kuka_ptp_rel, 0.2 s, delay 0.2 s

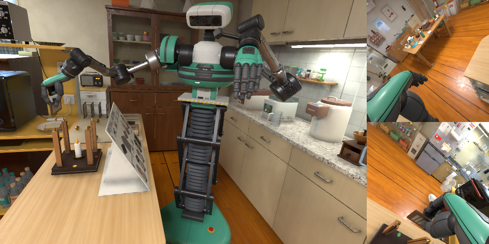R joints 30 58 -12 89 22 -93 63, 494 -559 1138, 1 -6 -100, 42 -90 6, 0, tips 15 39 124, 24 54 126, 7 54 125, -10 42 56, -22 42 51. L joints 62 33 -35 103 41 -103 37, 536 168 1267, 0 0 -100, -100 0 0, 96, tips 15 12 123, 21 -106 124, 4 -106 125, -13 -107 122, -28 -104 102. Torso joints 434. Base. Camera 1182 143 1367, -93 -20 -32, -23 97 6

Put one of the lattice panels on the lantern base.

R: PTP_REL {A1 -0.14, A2 -0.38, A3 -0.26, A4 -0.44, A5 -0.39, A6 0.50, A7 0.17}
R: GRIP(0.0)
L: PTP_REL {A1 0.03, A2 -0.06, A3 -0.05, A4 -0.31, A5 -0.03, A6 0.16, A7 -0.14}
